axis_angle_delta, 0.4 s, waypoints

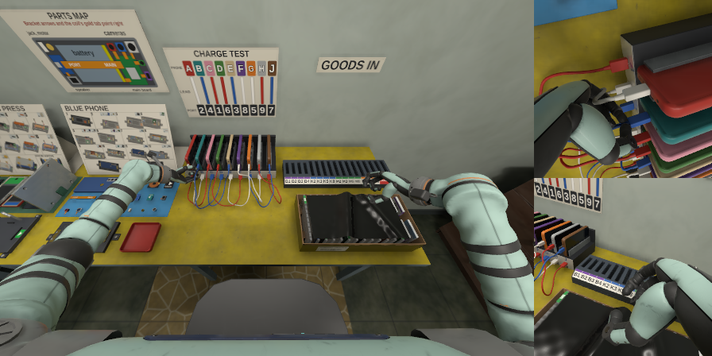R 377 -281 1015, 2 57 -82, 100 -4 0, 14, tips 14 21 90, 14 58 92, 5 37 63. L 572 278 891, 57 -82 -4, 8 0 100, 0, tips 14 -32 90, 15 -48 91, 5 -36 62. Base. Head 0 49. Camera 94 0 1442, 62 0 -79, 0 -100 0

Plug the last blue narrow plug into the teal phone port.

right position: 0.2 0.0 -0.1; rotation: 0.40 0.92 0.00 0.1; gripper: 1.4; thumb: 0.0 0.0 0.0; index: -0.1 0.0 -0.1; middle: 0.0 0.0 0.0
left position: 0.1 0.0 0.0; rotation: -0.37 -0.91 -0.17 0.2; gripper: 1.6; thumb: 0.3 1.6 0.1; index: -0.1 -1.4 0.0; middle: 0.0 0.0 0.0
base: 0.0 0.0 0.0
